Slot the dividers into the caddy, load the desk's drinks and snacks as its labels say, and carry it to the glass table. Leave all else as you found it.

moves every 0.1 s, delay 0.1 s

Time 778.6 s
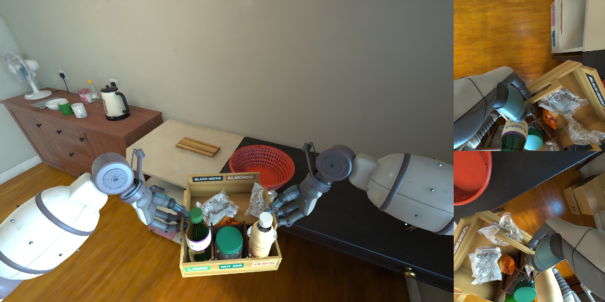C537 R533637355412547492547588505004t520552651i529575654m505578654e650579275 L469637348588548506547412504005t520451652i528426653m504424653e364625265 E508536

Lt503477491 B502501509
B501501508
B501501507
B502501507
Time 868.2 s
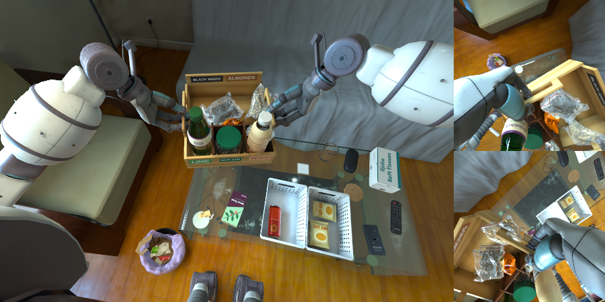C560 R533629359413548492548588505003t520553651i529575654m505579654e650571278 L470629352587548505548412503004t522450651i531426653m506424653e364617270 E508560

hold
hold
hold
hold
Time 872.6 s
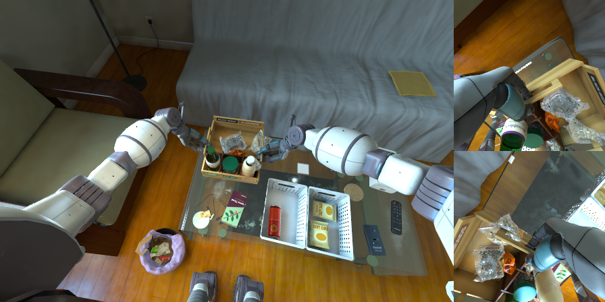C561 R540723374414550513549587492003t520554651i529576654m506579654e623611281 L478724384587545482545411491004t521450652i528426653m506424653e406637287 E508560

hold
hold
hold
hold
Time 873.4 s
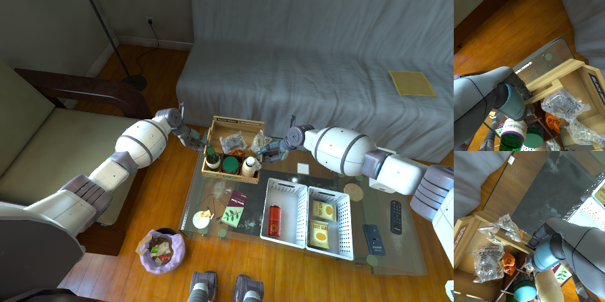C560 R540723375415550514550586493003t520554651i529575654m506579654e622611281 L478724385587546482545411491005t521450652i528427653m506424653e406637287 E508560

hold
hold
hold
hold
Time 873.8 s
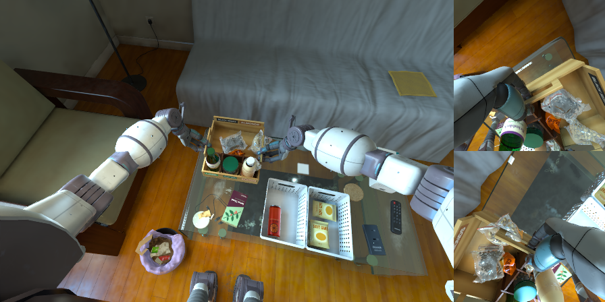C560 R540723375415550514550586493003t520554651i529575654m506579654e623611281 L478724385587546482545411491005t521450652i528427653m506424653e406637287 E508560

hold
hold
hold
hold
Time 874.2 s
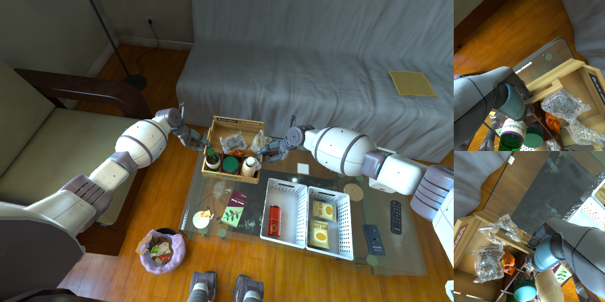C560 R540723375415550514550586493003t520554651i529575654m506579654e623611281 L478724385587546482545411491005t521450652i528427653m506424653e406637287 E508560

hold
hold
hold
hold
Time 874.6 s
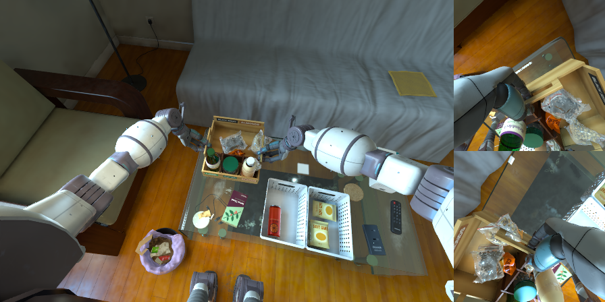C560 R540723375415550514550586493003t520554651i529575654m506579654e623611281 L478724385587546482545411491005t521450652i528427653m506424653e406637287 E508560

hold
hold
hold
hold
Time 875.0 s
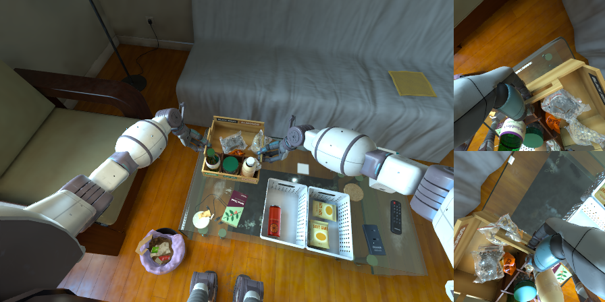C560 R540723375415550514550586493003t520553651i529575654m506579654e623611281 L478724385587546482545411491005t521450652i528427653m506424653e406637287 E508560

hold
hold
hold
hold
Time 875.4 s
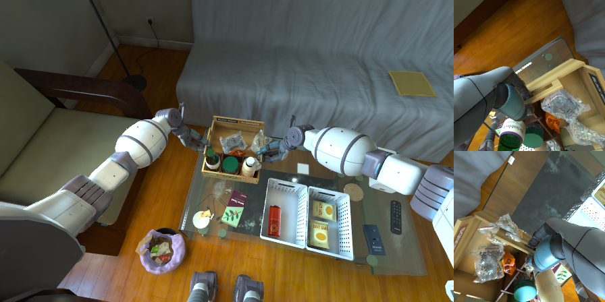C560 R540723375415550514550586493003t520553651i529575654m506579654e623611281 L478724385587546482545411491004t521450652i528427653m506424653e406637287 E508560

hold
hold
hold
hold
hold
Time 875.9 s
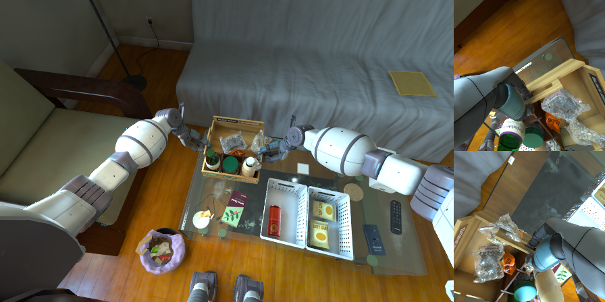C560 R540723375415550514550586493003t520553651i529575654m506579654e623611281 L478724385587546482545411491004t521450652i528427653m506424653e406637287 E508560

R505505499500502501500 L497506501
R507514498 L499515501500500499500
R508520497499502501500 L501522501500501499500t505476490i501520491m500513494
R507518498500502501500 L500519502
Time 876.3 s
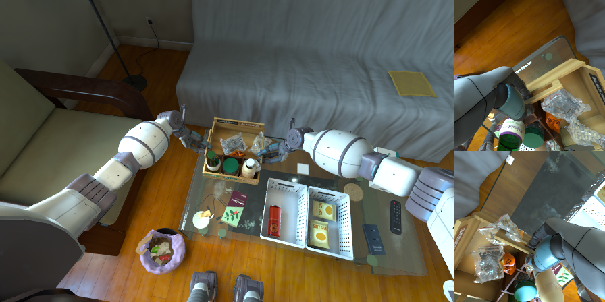C560 R541729374415550515550586492003t520553651i529575654m506579654e620614281 L479731384587545481544411491004t521451652i528427653m506424653e410638289 E508560

R506512500 L499513502500500500500
R504509498 L497510499
R504507498e496504501 L496509499
R504507499e496503501 L496508500
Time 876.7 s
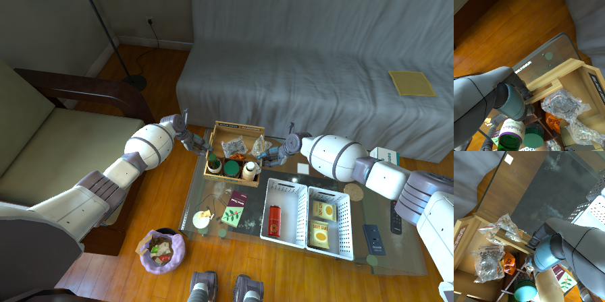C560 R541735374415550516550586492003t520553651i529575654m506579654e616617281 L480737385587545481544411490004t521450652i529427653m506424653e415639291 E508560

R504507500e495504501 L496507500
R504506499e496505499 L496506500
R504501499e499503499 L496503500
R504497499e502501499 Lm500511495
